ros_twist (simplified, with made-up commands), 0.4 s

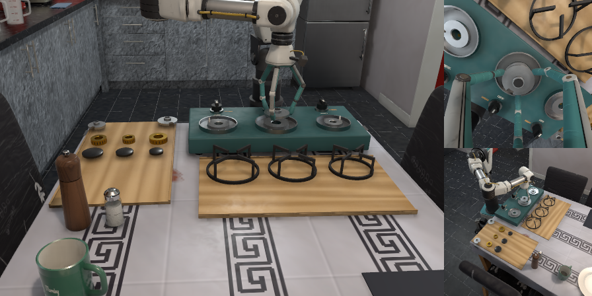R 480 -180 104, 1 0 -100, -15 -99 0, 71, tips 0 -41 199, 36 21 199, -36 21 199. Base. Camera 1538 -694 549, -86 28 -44, 31 95 1

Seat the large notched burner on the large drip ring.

twist: {linear: {x: -0.001, y: 0.002, z: -0.049}, angular: {x: 0.00, y: 0.00, z: 0.06}}
gripper: {position: 0.056}
thumb: {thumb_x: 0.000, thumb_y: 0.000, thumb_z: 0.000}
index: {index_x: 0.000, index_y: 0.000, index_z: 0.000}
middle: {middle_x: 0.000, middle_y: 0.000, middle_z: 0.000}
cmd_vel: {linear: {x: 0.000, y: 0.000}, angular: {z: 0.000}}
